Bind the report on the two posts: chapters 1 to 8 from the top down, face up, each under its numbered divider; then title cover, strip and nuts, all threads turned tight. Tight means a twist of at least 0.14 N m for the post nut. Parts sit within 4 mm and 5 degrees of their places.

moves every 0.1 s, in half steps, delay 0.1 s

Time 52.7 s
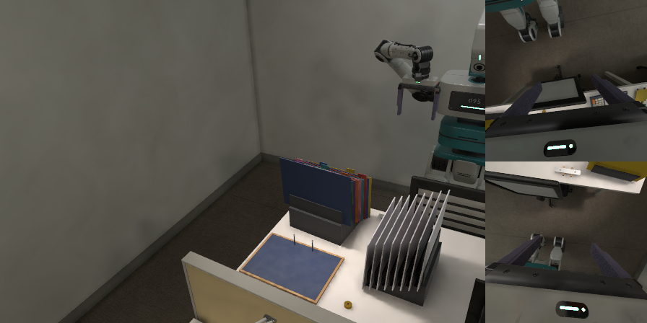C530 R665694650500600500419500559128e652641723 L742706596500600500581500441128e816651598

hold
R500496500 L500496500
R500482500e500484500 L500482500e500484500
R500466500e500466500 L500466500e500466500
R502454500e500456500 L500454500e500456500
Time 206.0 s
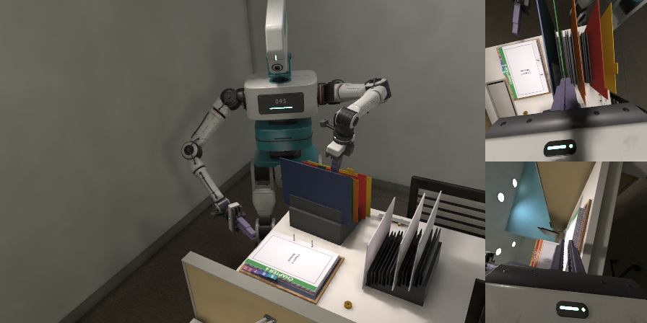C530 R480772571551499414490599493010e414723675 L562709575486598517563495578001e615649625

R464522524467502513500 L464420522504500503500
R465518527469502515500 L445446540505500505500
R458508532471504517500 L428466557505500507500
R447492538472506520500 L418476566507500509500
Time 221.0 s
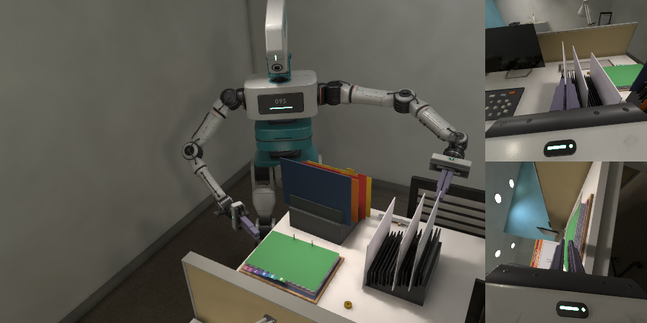C530 R486771570551502414493600498009e415723675 L644717534446538425418495556003e653675653

R454434523478494509500 L505406497
R451422524470494509500 L506382501493500505500
R462424520468492511500 L507392505484498510500
R471424517468490511500 L516406513477498514500
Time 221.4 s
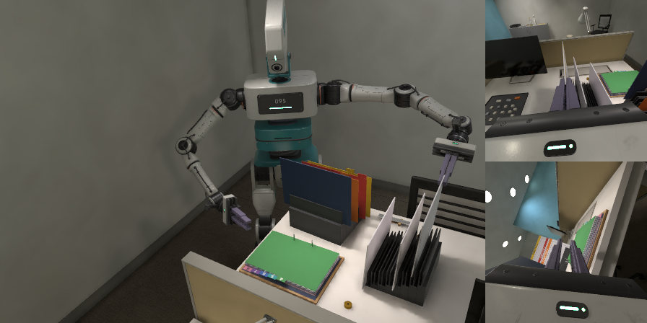C530 R477758574555491417487597481020e408718679 L645698534446536424417495556003e654670654

R471426517468492511500 L519414519472498520500
R473428518466492511500 L520420524470500521500
R473426518466492511500 L520422526470500519500
R473426518467492513500 L521416530471498517500
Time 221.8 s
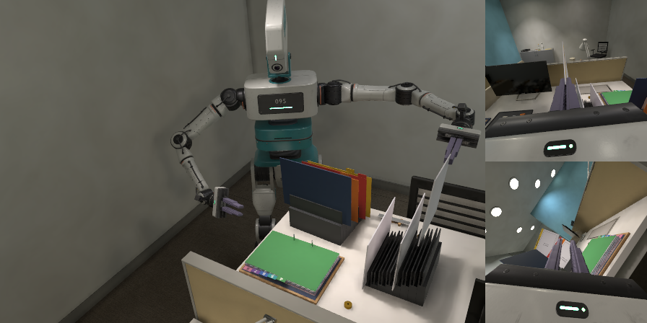C530 R471741578561477425480588457020e403711681 L649680538443512419418495556003e657671662

R470428519467492513500e482466501 L514412535475500516500
R470428519468490511500 L474426534485512508500
R471428517468490511500 L426442528494522499500
R473430518468492511500 L403456524499524496500
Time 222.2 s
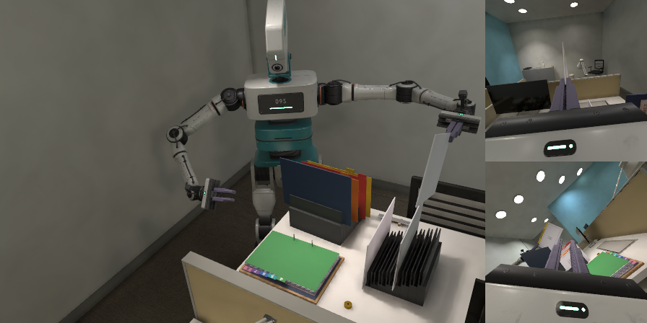C530 R465725582569466436476573436020e399704682 L647663545439497421421496561003e660672668

R470430519468492511500 L398464526499524494500e498486500
R472428522468492511500 L399470524501526492500
R470430519468492511500 L399470524501526492500
R470432519467490513500 L397474523501526492500
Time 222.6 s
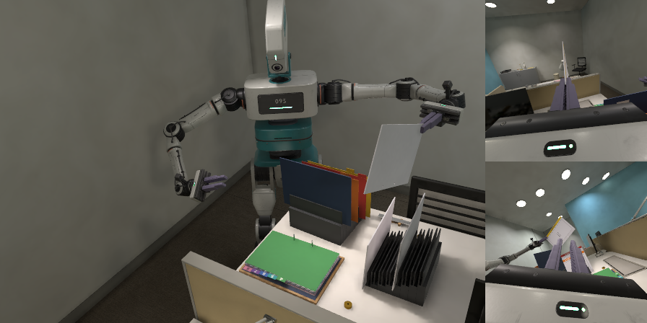C530 R458710586576458450475553419020e396699683 L625656551425503434434500575003e660669668

R470430521467490513500 L398472526501526492500
R472430522468492511500 L398472526501526492500
R472432520468492511500 L400472526501526494500e486478475
R472432520468492511500 L400474528501524494500e485470471
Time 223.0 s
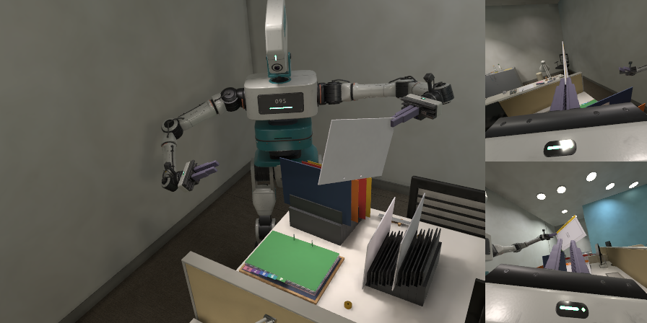C530 R452694591583455466477529407020e395694683 L602650556414510450450502587003e657666663

R477432518470490511500 L400476530501524492500e482474473
R493428515472492512500 L402476530501524492500
R510428512474494510500 L402476530503524494500
R515452507483496505500 L402480530503524494500
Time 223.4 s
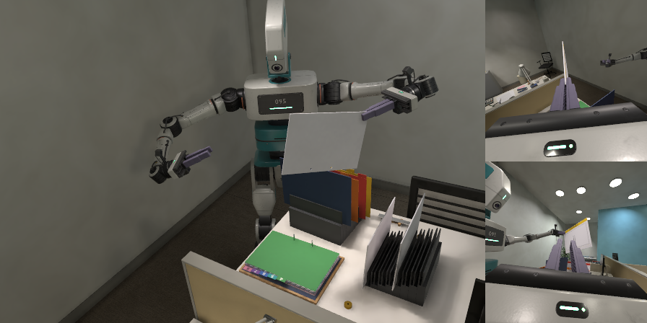C530 R449679594588457481482505402020e395690680 L580645563407518468468503595003e653659656

R512482500 L401482532501524492500
R506498499 L401484532501524492500
L401484532501524492500e458466461
R500500500 L403486533501522494500
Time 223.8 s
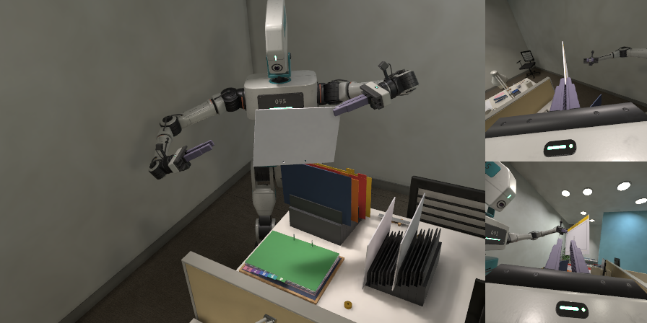C530 R451675595589458485483500401020e395689679 L558642570404525486486503599003e646654647

L403488533501522492500
L403488533501522492500
L404490531501522492500
L408490531503522494500
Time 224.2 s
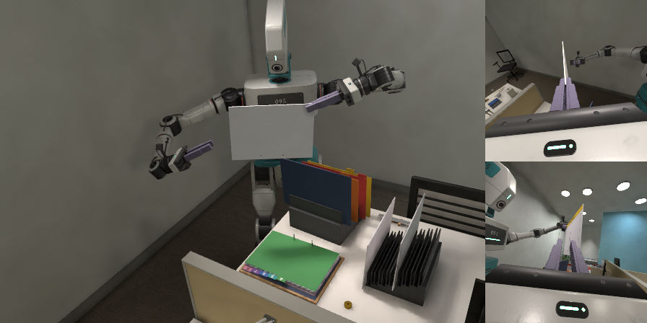C530 R451675595589457484483500401020e395689679 L537639577406533503504502600003e634647638

L418492529503522494500e431472466
L448494518501514496500e453478480
L476496508e485492493
hold
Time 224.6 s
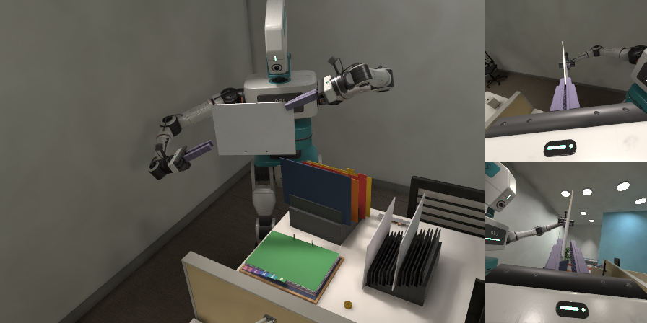C530 R450675595589457484483500401020e395689679 L522638582409538516517500598003e620641631

L502498500
hold
hold
L500498500502500502500
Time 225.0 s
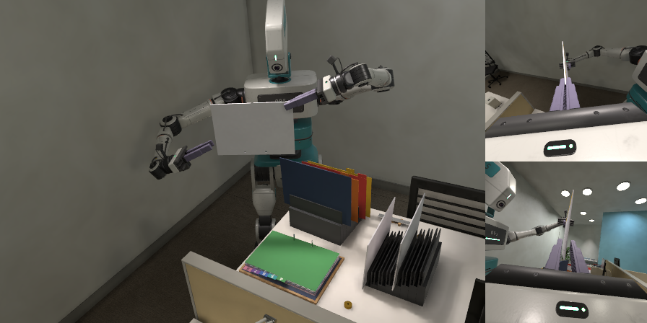C530 R451675595589457484483500401020e395689679 L521638582409538515517500599003e621641631

R504498499
R523486494500498502500
R544472491
R552470490500500502500
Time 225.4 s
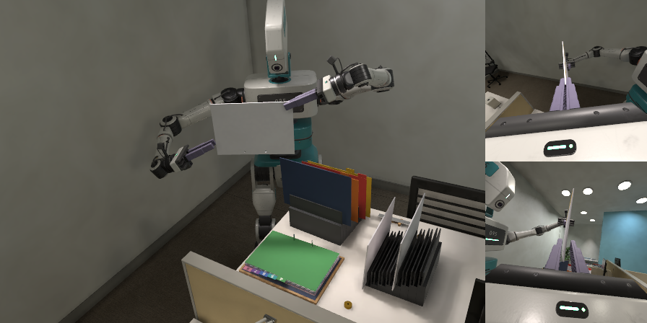C530 R454673594590458485484500401020e395688678 L521638582409537516517500599003e621641631

R546476491e501490496
R529486495e501492496
R514494498500500500480e500498498
R506498499e500500500
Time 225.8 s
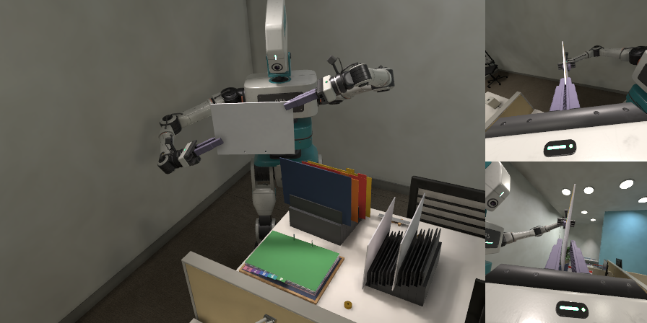C530 R463668592590459485483500401020e396687677 L521638582409537516517500599003e621641631

R504498499e500498500
hold
hold
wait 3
L498500500500500500517
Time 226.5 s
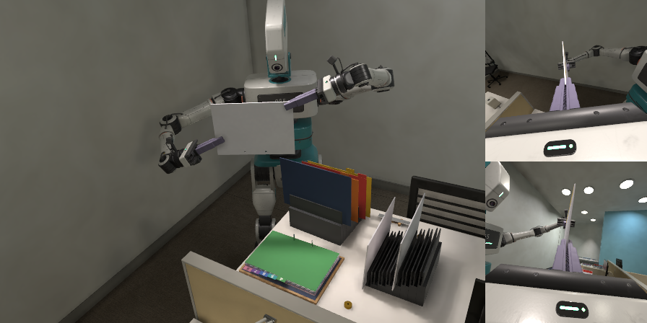C530 R463668592590459485484500401003e396687676 L521638582409537516517500599003e621641631

R500498500 L498498500
hold
R502496500 L500498500
hold
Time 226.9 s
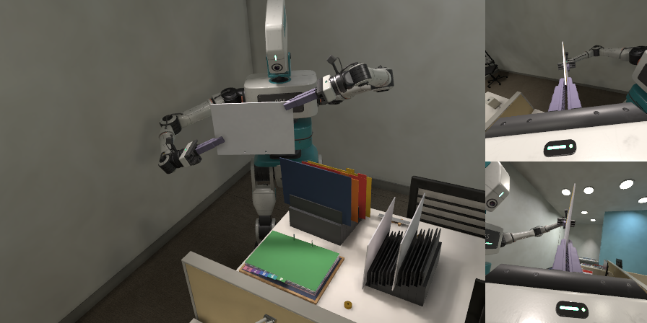C530 R463668592590459485484500401003e396687676 L521638582409537516517500599017e620641631

hold
hold
L504500501
L512496498
L542482493
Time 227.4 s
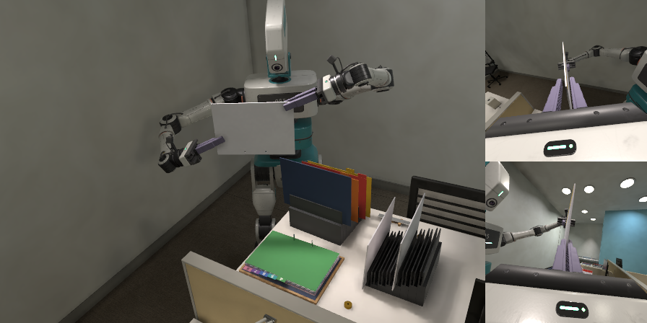C530 R463668592590459485483500401003e395686676 L522638582409537516517500599020e620641631

R500504498503500496500 L571476489500500498500
R510526489513504492500 L572502496498500488500
R518552477526506488500 L554536503496502477500
R519564473531508485500 L535560508493504470500
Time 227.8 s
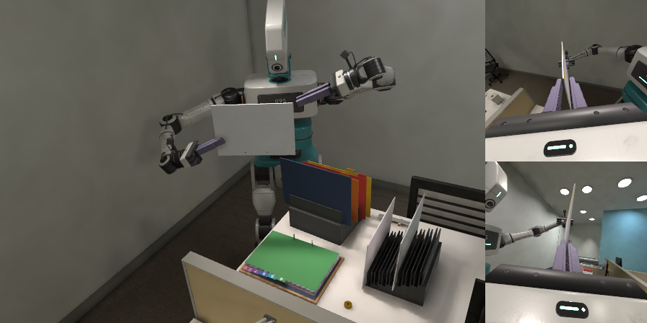C530 R464670591589458482482504402003e395687677 L534635581410541515517500599020e623640632

R521564471531508485500 L527568510493504466500
R523564471531506485500 L524570512493504466500
R523566473531506485500 L525568510493504466500e500484512
R523568473533508485500 L525566508493504466500
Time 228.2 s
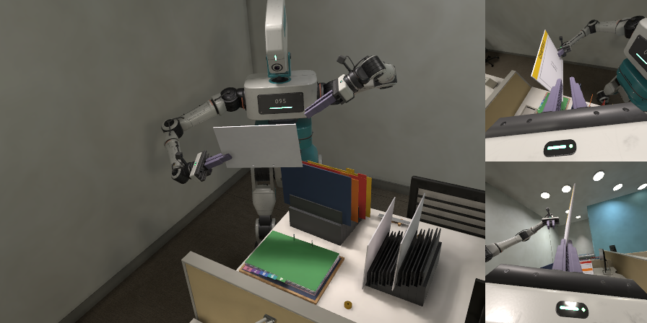C530 R469685585583455466478530407003e397693678 L541649583422561515519500598020e624639634

R521566473533508485500 L525564508493504466500
R523566473531506487500e512522492 L525564506493502466500
R523570471531506487500 L528564505493502468500
R525570472531506485500 L526562504493504468500
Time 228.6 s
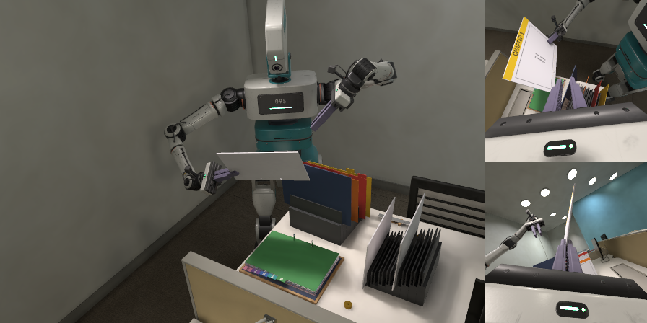C530 R474700579575457450477554419003e399699677 L546664584441579513522500598020e624636636

R525570474531506485500 L526560504493504466500
R523570473531506487500 L524560504493504466500
R523570473531508487500 L524556504493504470500
R524568476533508485500 L514534502495502481500e493490503
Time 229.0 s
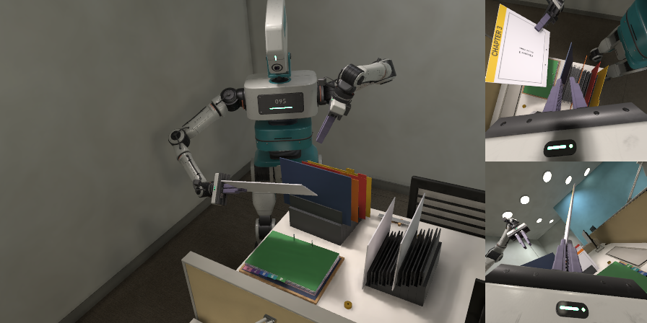C530 R479716572568464437480574436003e403706675 L552678585462592510525500597020e622634636

R524566476533506485500 L504510501e495490503
R522566475531506487500 L500500502
R522566475531506487500
R522562477531508487500
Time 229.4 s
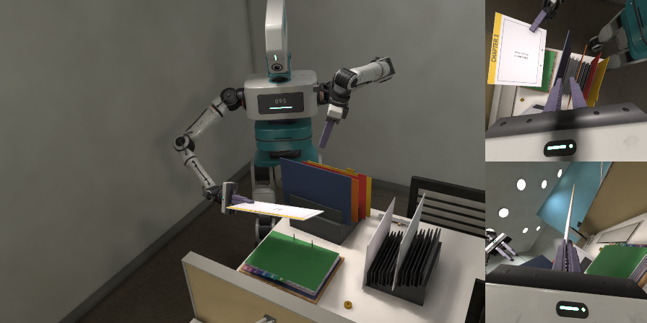C530 R484731566561475425485590458003e408713674 L554682586470595508525500597020e622633637

R522560477531508487500e524524490
R522566477531506485500
R522570477531506487500
R526580480528506488500
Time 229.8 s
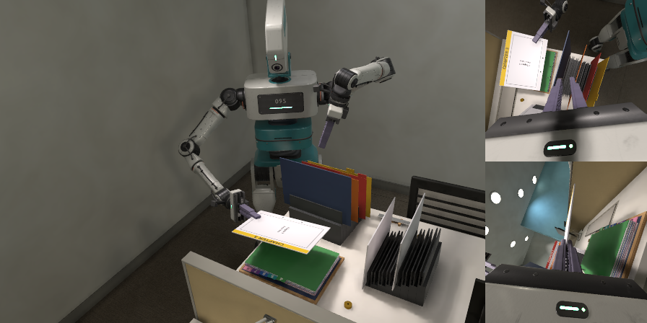C530 R489746561555489417493598483003e413719672 L554682586470595508525500597020e622633637

R525584482522506489500 L500500500
R516562488512504492500
R507532497
R500510502500500500500
